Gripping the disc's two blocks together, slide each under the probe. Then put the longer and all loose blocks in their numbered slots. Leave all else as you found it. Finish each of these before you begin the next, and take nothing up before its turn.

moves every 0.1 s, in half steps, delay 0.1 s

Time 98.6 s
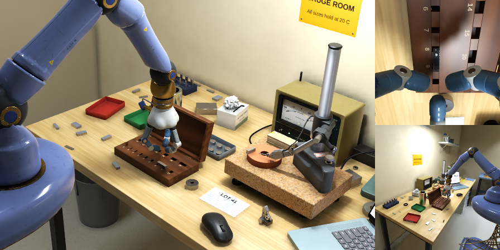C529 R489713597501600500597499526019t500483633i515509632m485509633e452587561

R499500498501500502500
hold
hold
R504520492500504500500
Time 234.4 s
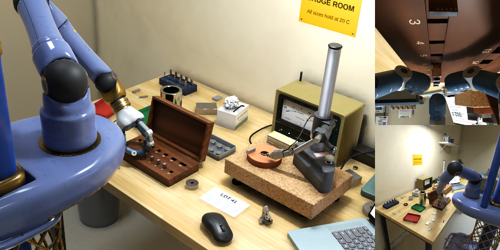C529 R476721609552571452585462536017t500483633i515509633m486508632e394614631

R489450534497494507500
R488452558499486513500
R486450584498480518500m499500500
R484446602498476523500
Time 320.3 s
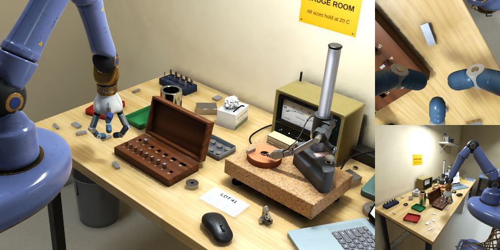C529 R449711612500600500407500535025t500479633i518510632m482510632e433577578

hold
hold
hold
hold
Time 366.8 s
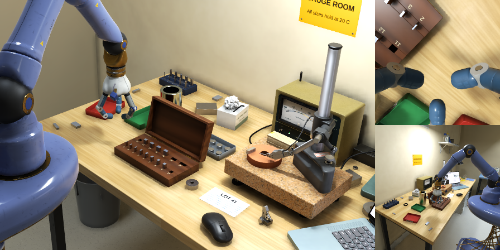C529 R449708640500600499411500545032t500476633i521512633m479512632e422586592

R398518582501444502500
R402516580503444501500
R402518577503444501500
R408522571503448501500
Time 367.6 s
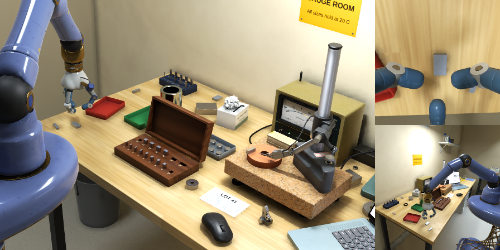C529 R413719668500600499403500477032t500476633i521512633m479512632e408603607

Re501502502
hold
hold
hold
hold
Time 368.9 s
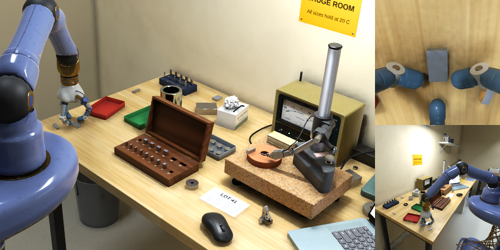C529 R408732673500600500402500482032t500476633i521512633m479512632e405615613

hold
hold
R498498497502498499500t500504500i498499500m502499500
R496496498t500506500i493496500m507496500
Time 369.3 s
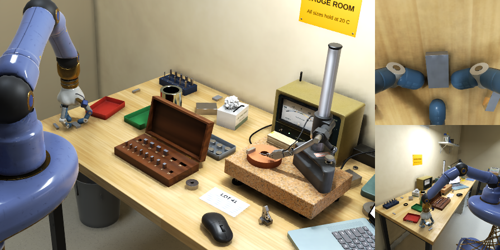C529 R408734673500600500401500483031t500476632i521512632m480512632e405617613

R496496498i492495500m504498500
Rt500504500i496498500m504498500
Rt500499500i499499499
Rt500501498i497497497m502498498
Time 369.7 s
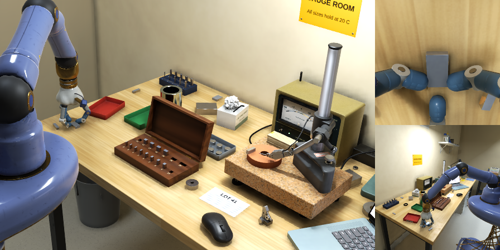C529 R407734672500600500402500482021t500481633i516510634m485509632e405616613

Rt500503497i495495496m504497497
R500498500t500504497i494495496m505497497
R500494500t500505497
R500490500
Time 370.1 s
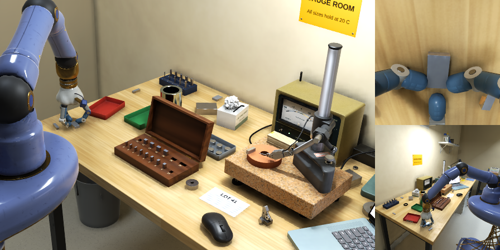C529 R407734672500600500402500482017t500480632i514511632m489506630e405616613

R500484500t500505498i496493497
R502482499
R502486499
hold
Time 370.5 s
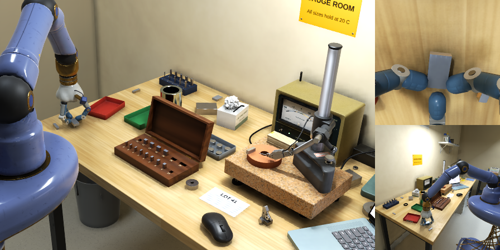C529 R408731672500600500402500482016t500481633i513511633m490505629e405614612

hold
hold
R511484491500504500500
R524470479500512500500i497492496
R549468458500524500500
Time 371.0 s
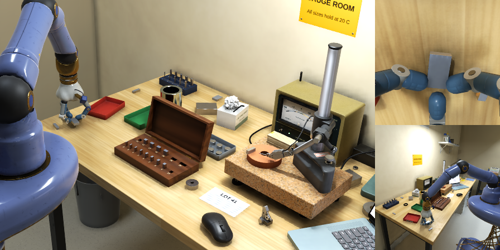C529 R408729672500600500401500483016t500481633i513511633m490505629e405612612

R571472441500532500500e528448474
R585472429498540501500e534446468
R590472426498542501500e538450467
R592472425498544501500e539454465
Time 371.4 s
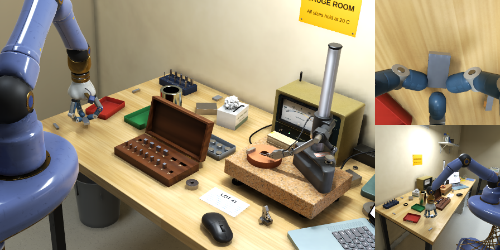C529 R422723660500600501400500506016t500480633i514510633m490505629e411601606

R592472425497544499500
R591472423496544498500
R592470422496544498500i497492496
R592472425495544496500
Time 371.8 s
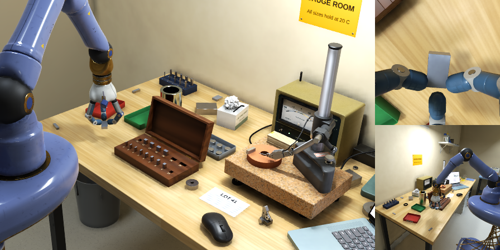C529 R442717644500600500408500538016t500480633i514510633m490505629e420591598

R590472426495544496500
R592472425494544494500
R592472422493542493500e516484480
R592472425494542492500e513488484
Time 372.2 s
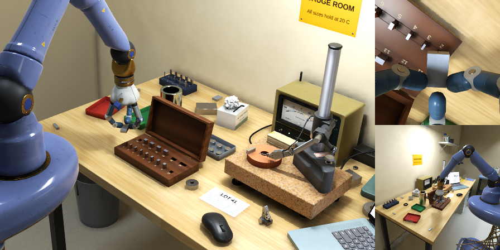C529 R462711627502600497425504566016t500480633i515510633m490505629e426586591

R588472427494542492500
R590474426498542487500
R583482433505538482500
R556500458519524475500
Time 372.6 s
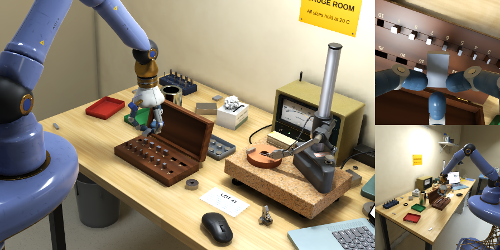C529 R481705611508599493450510586016t500480633i515510633m490505629e430583586

R529516483531508467500
R512524497538498463500
R508530502538494463500
R507532503539494469500
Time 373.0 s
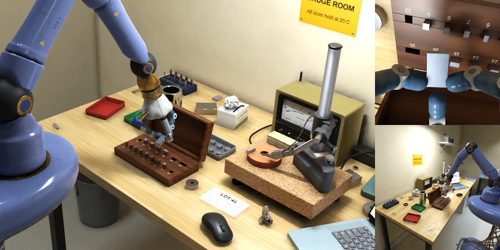C529 R491708606528595512461500592016t500480633i515510633m490505629e435579578

R506532506542494480500
R504532507538496489500
R503532508531496496500
R497532507519496499500
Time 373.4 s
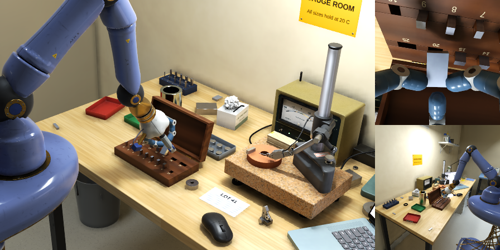C529 R493715607543583537458483589017t500480633i515510633m490505629e455585564

R496528501
R492516498504498499500
R491502494
R489496491
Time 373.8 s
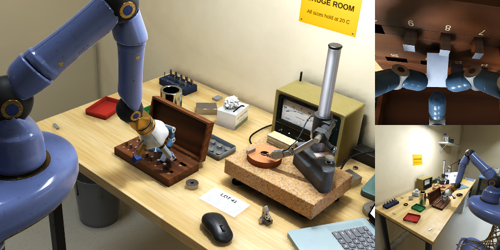C529 R492720607543579544456476586017t500480633i515510633m490505629e463591561

R489494491
R489492491
R492490491
R494492494
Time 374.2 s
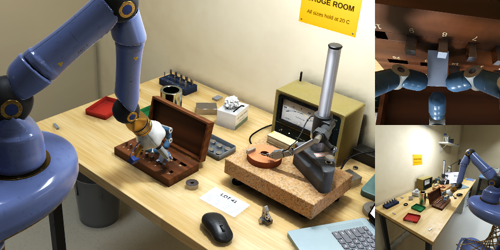C529 R490719605543579545456475586017t500480633i515510633m490505629e463590560

R500496500
R510496508503502501500
R520492513508504502500
R529492512520506501500
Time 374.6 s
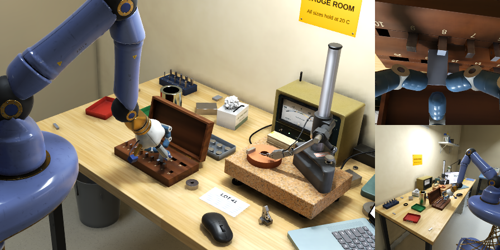C529 R490718605543578545456474586017t500480633i515510633m490505629e462589559

R535494513530510502500
R530502509528510503500
R521508506520506501500
R511506502512502499500e523526473
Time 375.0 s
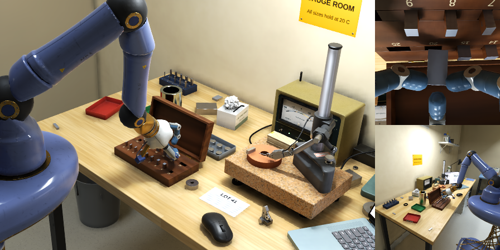C529 R497717608545571555462459583017t500480633i515509633m490505629e469594551

hold
hold
R498500501
hold
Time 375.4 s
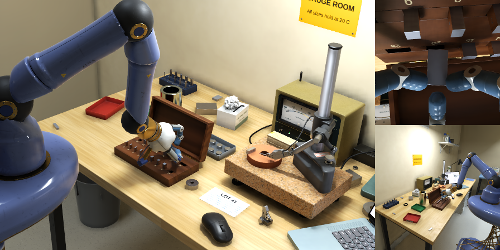C529 R498717609545568558463455581017t500480633i515509633m490505629e472598548

hold
R500502500498500501500
R500504500497500502500
R501504502
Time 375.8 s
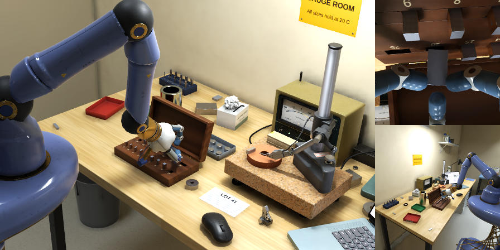C529 R498718609545569557463456582017t500480633i515509633m490505629e472598548

R505502504
R508502504
R509502503
R507502503
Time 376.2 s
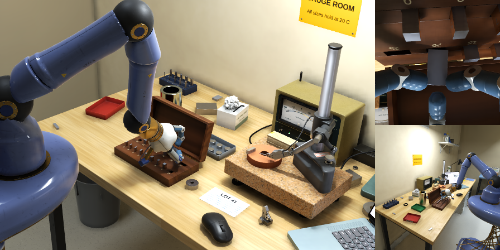C529 R500719609545569557463456582017t500480633i515509633m490505629e472598549

R506500501
hold
hold
hold
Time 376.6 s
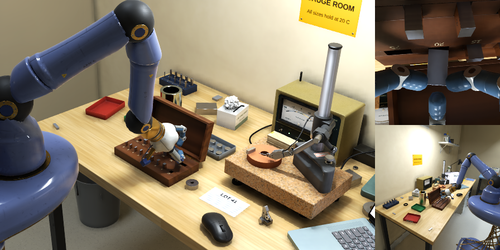C529 R500719610545569557463456582017t500480633i515509633m490505629e472598549

R503500501497498499500
hold
R501500502498500497500t500506496i497493497
R498502501497500495500
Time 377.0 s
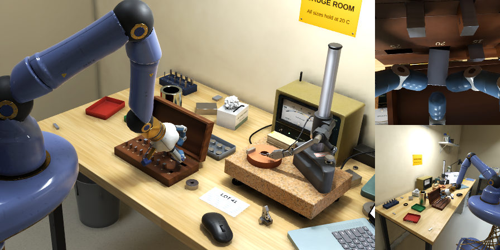C529 R501719610544570556463457582017t500480633i515510633m490505629e472598549

R497506502494500494500
R497508499494500494500
R497504499495500496500
hold
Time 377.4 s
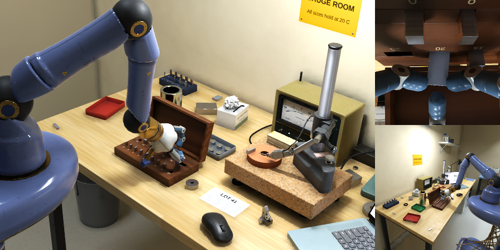C529 R500720610547570554461462584017t500481633i515510633m490505629e471599553

hold
R496500498496500498500
R492502496494498494500
R491504497494498494500
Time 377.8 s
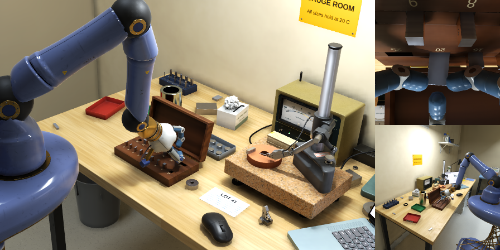C529 R500720610548570552460464585017t500481632i516510633m490505629e470598555

R493504497495500496500
R494504499496500498500
R496504498496500498500t500503498i496495497
Rt500501499i499498499
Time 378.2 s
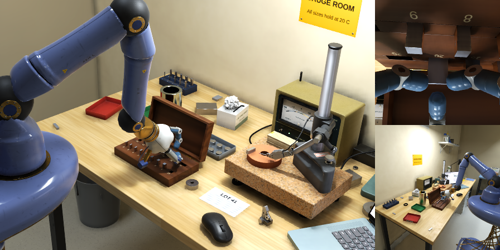C529 R498721609550571550459468585017t500481632i516510634m490505629e469598558

Rt500499500i501500500
Ri501501500m499501500
Rt500498500i502501500m498501500
Rt500497500i503502500m497502500
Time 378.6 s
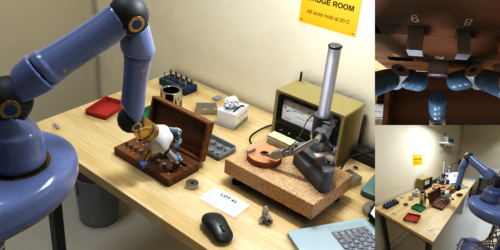C529 R498721609550571550459469586018t500480632i517510634m490506629e469598559

Rt500496500i504502500m496502500
Rt500498500
hold
hold
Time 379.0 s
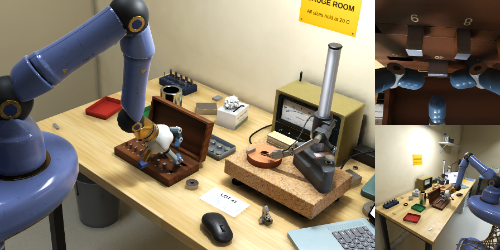C529 R498721609550571550459469586027t500476632i521512634m486508629e469598559

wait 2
R496478498498500501500
R494458494495500503500
R494448494485502510500m497502502
R496452498472502519500i499500499m496503502
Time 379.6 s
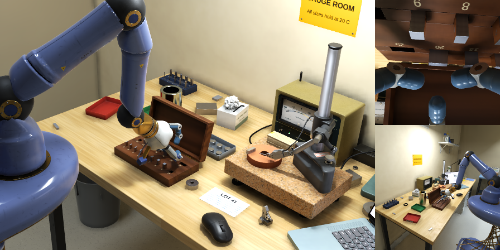C529 R498717608549572549459470586027t500476632i521512634m486508629e466593558

R497454499461502531500m495503503
R496456501454502543500
R492456503456500549500
R486460507458498549500t500504501i498498500m502499501
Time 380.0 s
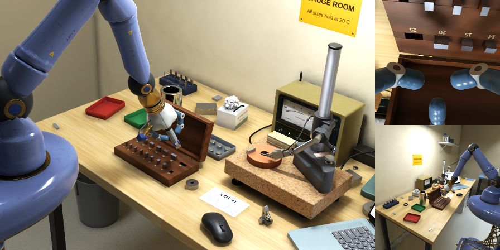C529 R496708607533591527465485593030t500476632i520512633m481511632e448579565

R462472518463488542500t500502500i499499499m501499500
R435486536469476533500t500504499i496497498m504498498
R412500551482468517500t500500499i499499500m501500500
R396510564492462506500t500501499i498499499m503499499
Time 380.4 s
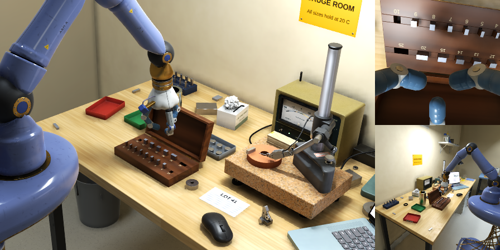C529 R487702610503600503459498591026t500479632i518511632m482510632e440581576

R393514566498460501500t500501501i499500501m501499501
R391516567500460500500t500501500i499499500m501499500
R393514566500460500500t500503499i496498498m503498498e453504534
R393514566501460502500t500501500i499500500m501500500e451508535
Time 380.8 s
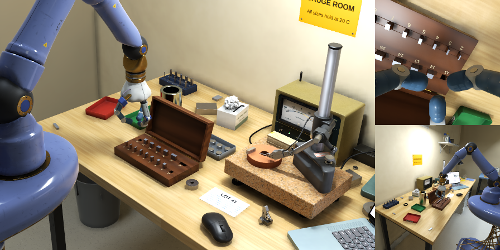C529 R465705624500600500435500576022t500481632i517510632m484509632e431581583

R391514567501460502500t500502499i497499499m503498499
R394514565500460500500t500500501i501500502m498501502
R391514567500460500500i501500501m498501501
R391514567501460502500
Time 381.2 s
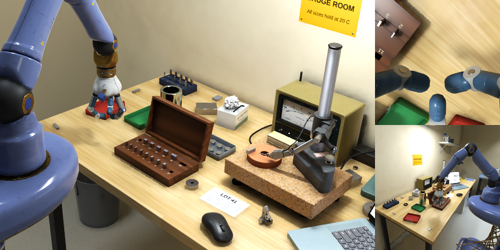C529 R441708638500600500415500553018t500482632i514509631m486508631e421583591

R394514565501460502500
R394514565501460502500
R394514565501460502500
R396516564501462502500
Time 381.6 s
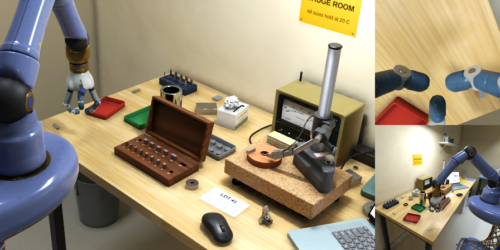C529 R418711653500600499403500525020t500482632i515509632m484509632e412590598

R404520559502466499500
R419524549502470499500e457544529
R451532528503482501500e472536523
R482536509e491526516
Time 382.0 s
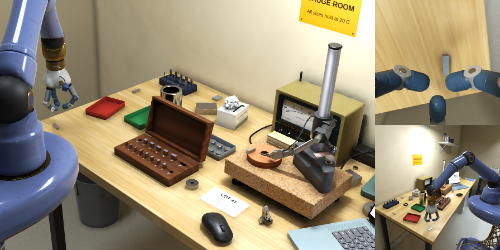C529 R398715666500600499400500499020t500482632i516509632m484509632e402599606

R500524500e500514507
R503508501501500502500
R502500499
hold
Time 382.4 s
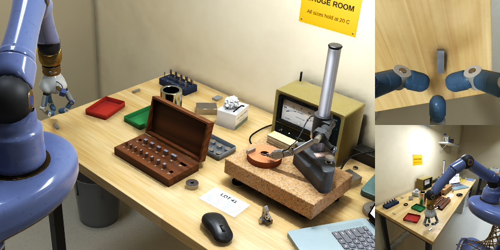C529 R395721667500600500400500496020t500482632i516509632m484509632e401603608

R500502500
R493518504500502500500
R488534511
R486540512502502499500
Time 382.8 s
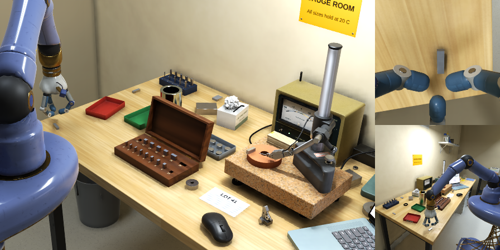C529 R395722667500600500400500497020t500482632i516509632m484509632e401605608

R489540509502504499500
R493534504
R497526502
R498520501500500500500
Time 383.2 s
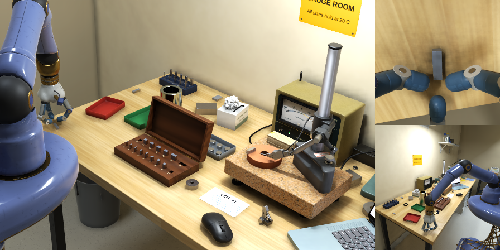C529 R392731669500600500400500499020t500482632i516509632m484509632e399612612

R500518500
R500512500
hold
hold
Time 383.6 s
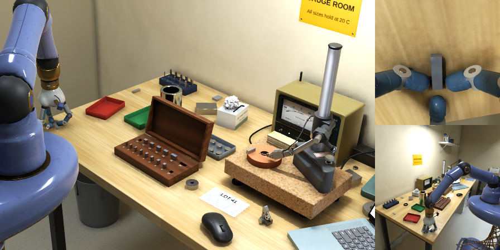C529 R392734670500600500400500498020t500482632i516509632m484509632e399615613

R498498501t500505500i496498500m504498500
R497494499
Rt500505500i496498500m504498500
Rt500504500i496498500m504497500
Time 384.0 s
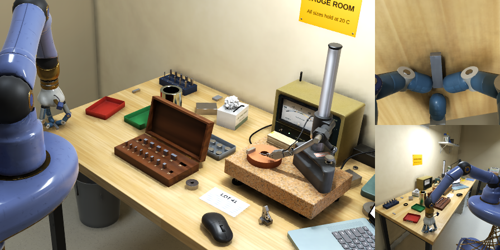C529 R392734669500600500400500498013t500486632i513508632m487508632e399614612

Rt500499500i500499500m502499500
Rt500501498i497497497m502499498
Rt500502497i496496496m503498497
Rt500503498i496497497
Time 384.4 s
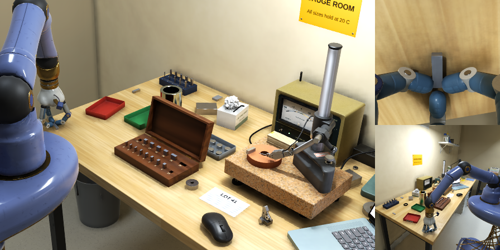C529 R392734669500600500400500498010t500486632i511507632m490506631e399614612

R500496500t500504498
R500490500
R500484500i497495498
R500480500i497495497
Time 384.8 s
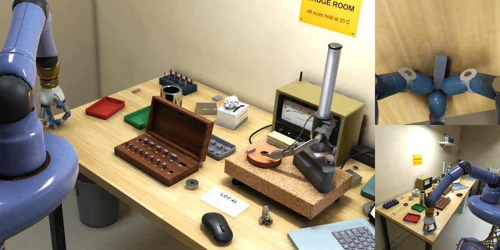C529 R392732670500600500400500498007t500487632i511508632m492504630e399613612

R500486500
hold
hold
hold
R514482493500508500500
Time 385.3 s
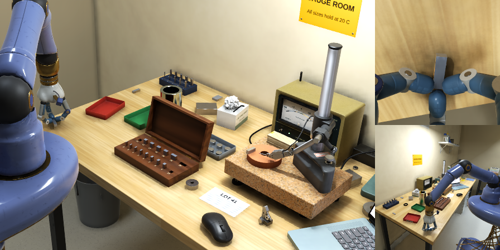C529 R392730670500600500400500499007t500487632i510508632m492504630e399612611

R532468483500518500500
R564462470500534500500
R592466458500548500500
R607466451500556500500i498494497
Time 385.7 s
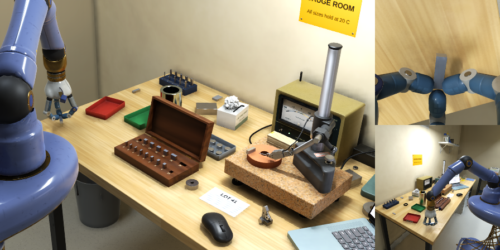C529 R402724665500600500402500517007t500487632i510508632m492504630e402605609

R612466445498558501500e539452469
R612464445498560501500
R612464448497560499500
R613464446497560499500
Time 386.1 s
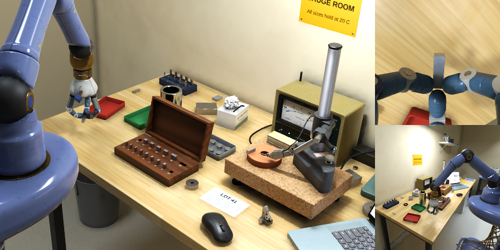C529 R426717653500600501419499558008t500487632i511508632m492504630e412594602

R612466448499558498500
R606468449499554498500
R589472457498548501500
R567478467498536501500
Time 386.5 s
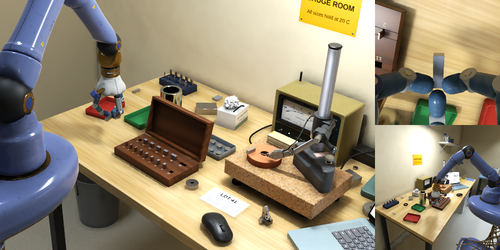C529 R449710642500600500450500586008t500487632i511508632m492504630e421588595

R546486479499524498500
R522492490499512498500
hold
R502500499
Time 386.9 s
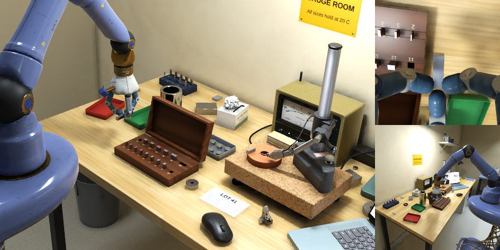C529 R457707639500600500464500593008t500487632i511508632m492504630e425587592

hold
B500499500
B498493500
B495482500
B491471499
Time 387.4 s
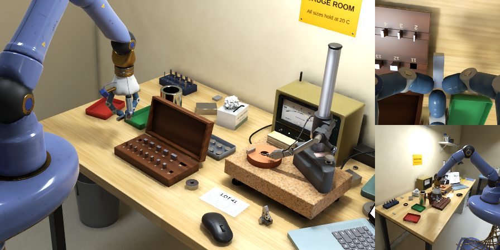C529 R458707637500600499464501593008t500487632i511508632m492504630e425587591

B489464499
B489461500
B489461500
B491468499
